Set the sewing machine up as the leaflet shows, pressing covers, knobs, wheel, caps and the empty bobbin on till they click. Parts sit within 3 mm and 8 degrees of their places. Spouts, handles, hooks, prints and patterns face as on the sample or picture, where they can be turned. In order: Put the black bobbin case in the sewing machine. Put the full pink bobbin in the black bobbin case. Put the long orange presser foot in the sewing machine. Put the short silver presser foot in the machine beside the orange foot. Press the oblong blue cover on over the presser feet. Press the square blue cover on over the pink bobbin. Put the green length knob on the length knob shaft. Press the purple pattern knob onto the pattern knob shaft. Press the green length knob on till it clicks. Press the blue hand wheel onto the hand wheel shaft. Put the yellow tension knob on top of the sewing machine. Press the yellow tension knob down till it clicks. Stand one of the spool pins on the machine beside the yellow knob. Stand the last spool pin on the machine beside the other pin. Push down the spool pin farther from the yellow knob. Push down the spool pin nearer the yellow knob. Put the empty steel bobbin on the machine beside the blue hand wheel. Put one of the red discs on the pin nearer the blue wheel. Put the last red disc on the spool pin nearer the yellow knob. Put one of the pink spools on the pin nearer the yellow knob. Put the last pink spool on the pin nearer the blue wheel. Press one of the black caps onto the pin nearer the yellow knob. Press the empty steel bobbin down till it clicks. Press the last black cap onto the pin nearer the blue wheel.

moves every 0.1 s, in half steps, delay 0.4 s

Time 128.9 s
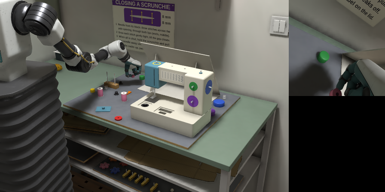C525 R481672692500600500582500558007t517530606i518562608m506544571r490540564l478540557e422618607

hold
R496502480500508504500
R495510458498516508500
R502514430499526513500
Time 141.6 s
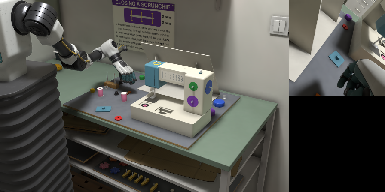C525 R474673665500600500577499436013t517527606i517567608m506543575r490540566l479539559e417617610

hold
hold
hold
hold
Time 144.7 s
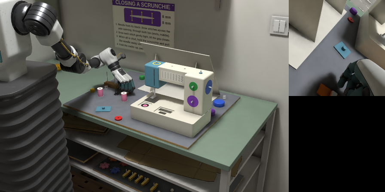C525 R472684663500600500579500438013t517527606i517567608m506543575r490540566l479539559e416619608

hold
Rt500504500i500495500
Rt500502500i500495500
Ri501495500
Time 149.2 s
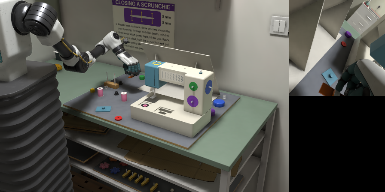C525 R481660663503600494585494448003t518532606i518558608m506543572r490541564l479539558e420618608

B483487514
B481485516
B479484518
B477482520
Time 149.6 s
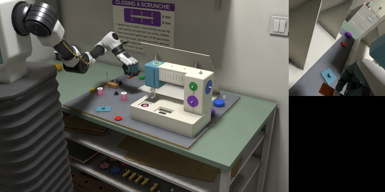C525 R481660661503600495586494450003t518532606i518558608m506543572r490541564l479539558e420619604

B475481522
B473479523
B471477525
B469475527
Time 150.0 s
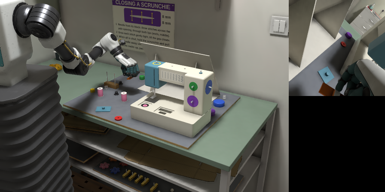C525 R479660657504600495588494454003t518532606i518558608m506543572r490541564l479539558e421619598

B467473529
B466473529
B464472531
B463470533
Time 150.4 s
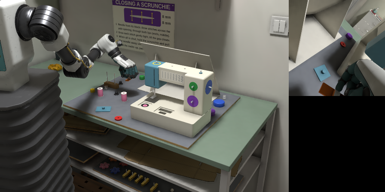C525 R477660652504600495591494459003t518532606i518558608m506543572r490541564l479539558e423619589

B461468534
B459467535
B458467536
B457466537
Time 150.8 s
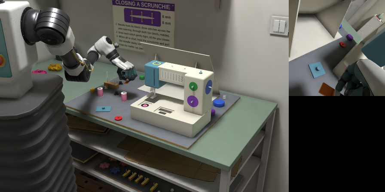C525 R475660644504600495594494467003t518532606i518558608m506543572r490541564l479539558e427619577

B457465538
B456463539
B455463539
B454463540
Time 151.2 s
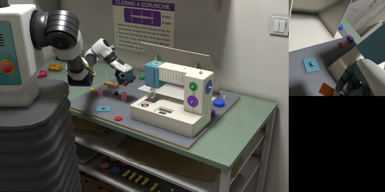C525 R474660635505600496597494477003t518532606i518558608m506543572r490541564l479539558e432618564

B454463541
B453461541
B452461541
B452461541
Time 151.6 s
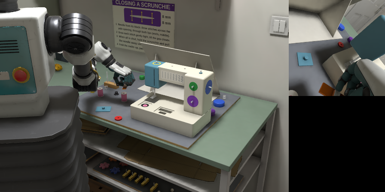C525 R473660626505600496599494488003t518532606i518558608m506543572r490541564l479539558e440618550

B453462542
B452461542
B452461542
B453461541
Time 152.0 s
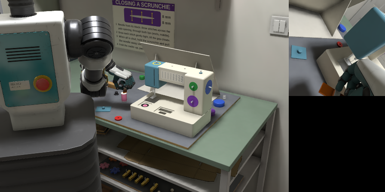C525 R474660615506600497600494499003t518532606i518558608m506543572r490541564l479539558e450618536

B454462541
B454462541
B454462541
B455463539
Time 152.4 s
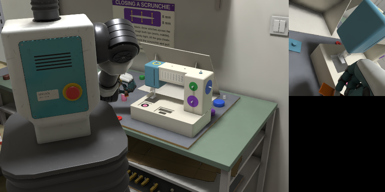C525 R476660604506600498599494511003t518532606i518558608m506543572r490541564l479539558e461618523

B455464538
B457465537
B457466537
B459467536
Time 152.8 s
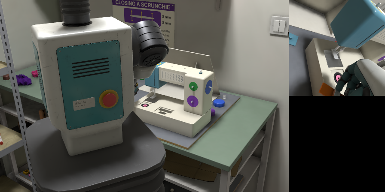C525 R479660595506600498597494523003t518532606i518558608m506543572r490541564l479539558e474618512

B460468535
B462468534
B463470533
B464471532
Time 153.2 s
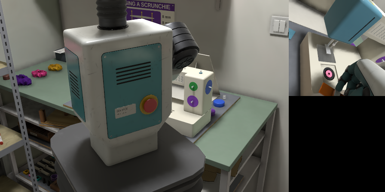C525 R483660585506600499594494533003t518532606i518558608m506543572r490541564l479539558e487618503

B466473529
B467474528
B469476526
B471478525
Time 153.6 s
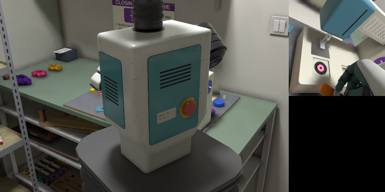C525 R488660577506600500590494543003t518532606i518558608m506543572r490541564l479539558e502618495

B474479523
B476481521
B478482519
B480484517
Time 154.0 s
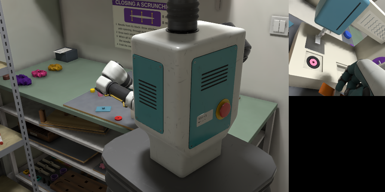C525 R491660572506600500587494549003t518532606i518558608m506543572r490541564l479539558e510618492

B482486516
B484488514
B487490511
B489492509
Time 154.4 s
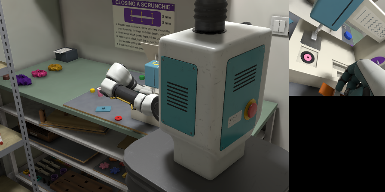C525 R495660567506600501583494555003t518532606i518558608m506543572r490541564l479539558e520618488

B491493507
B493495506
hold
B498499502
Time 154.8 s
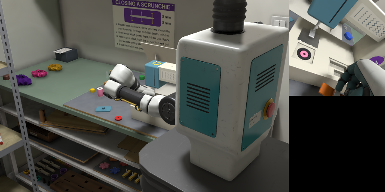C525 R497660565506600501581494558003t518532606i518558608m506543572r490541564l479539558e524618487

B494496505
B485491513
B475486523
B465481531
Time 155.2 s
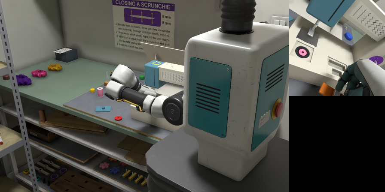C525 R499660564506600501580494559003t518532606i518558608m506543572r490541564l479539558e526618486

R510494493 B459477536
B455474539
B454473541
B455474540
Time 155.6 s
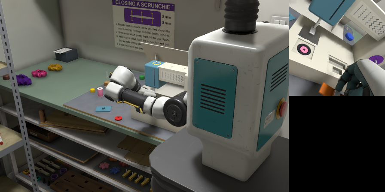C525 R498660561507600501578494562003t518532606i518558608m506543572r490541564l479539558e530619484

B459477536
B465480531
B473485524
B483491516
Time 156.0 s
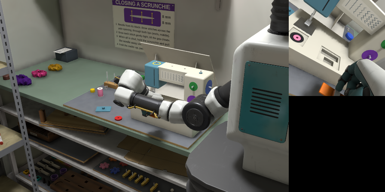C525 R504660551506600502571494570003t518532606i518558608m506543572r490541564l479539558e543619478

B492495507
B496493506
B492486512
B486476521
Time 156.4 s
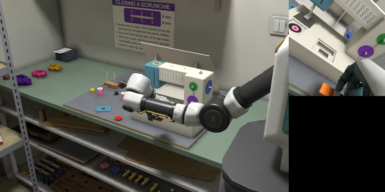C525 R509660543506600503564494577003t518532606i518558608m506543572r490541564l479539558e554618474

B482469526
B480465529
B481467528
B484472524
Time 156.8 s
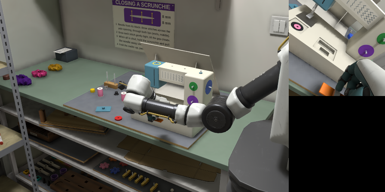C525 R508660542506600503562494578003t518532606i518558608m506543572r490541564l479539558e556618475

B489481516
B495491508
hold
hold
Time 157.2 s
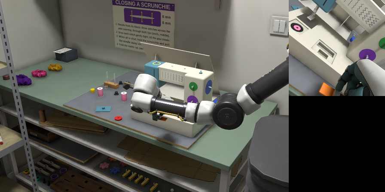C525 R513660545505600503556495583003t518532606i518558608m506543572r490541564l479539558e564619480

hold
hold
hold
hold
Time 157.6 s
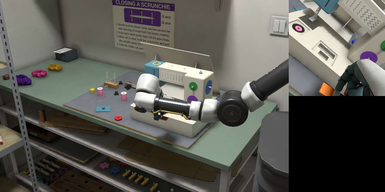C525 R513660545505600503553494584003t518532606i518558608m506543572r490541564l479539558e567618482

hold
hold
hold
R501496498
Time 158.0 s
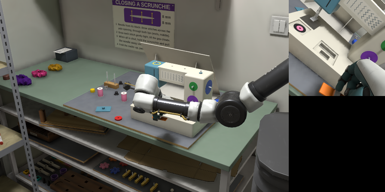C525 R513660545506600503553494584003t518532606i518558608m506543572r490541564l479539558e567619483

hold
hold
R510498511499502502500
R519498526498502504500
